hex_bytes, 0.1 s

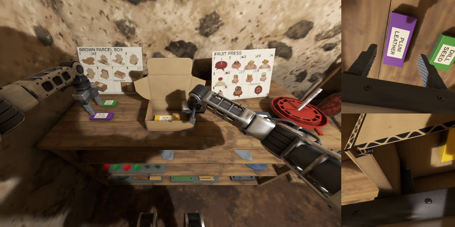R 110 458 445, 0 93 36, -100 0 0, 9. L -397 406 451, 1 100 -1, 0 1 100, 71. Base. Head 0 45. Camera 1281, 0 71 71, 100 0 0

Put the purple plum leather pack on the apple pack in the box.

800800800800800800F648018028898008008005AE800800800800800
